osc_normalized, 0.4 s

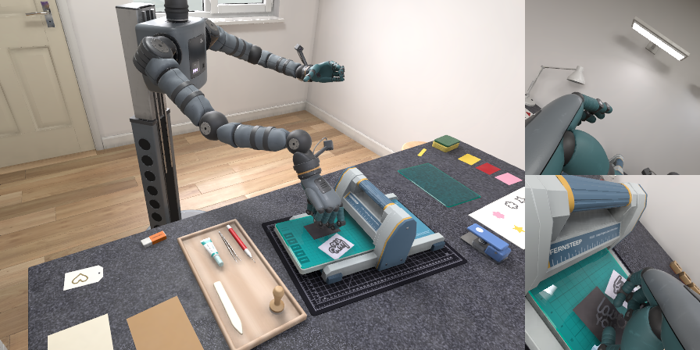R 620 -389 64, -2 -6 -100, 83 -55 2, 16, tips 17 24 107, 17 68 108, 6 44 66, -10 42 59, -22 41 54. L 529 106 300, 1 -100 2, -91 -2 -42, 96, tips 15 12 123, 21 -106 124, 4 -106 125, -13 -107 122, -28 -104 102. Camera 609 -1046 636, -19 81 -56, 96 26 5

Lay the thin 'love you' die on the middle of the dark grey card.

[0.003, 0.003, -0.016, 0.000, 0.000, 0.000, 0.74, 0.000, 0.000, 0.000, 0.000, 0.000, 0.000, 0.000, 0.000, 0.000, 0.000, 0.000, 0.000, 0.000, 0.000, 0.000, 0.000, 0.000, 0.000, 0.000, 0.000, 0.000, -1.00, 0.000, 0.000, 0.000, 0.000, 0.000, 0.000, 0.000, 0.000, 0.000, 0.000, 0.000, 0.000, 0.000, 0.000, 0.000]
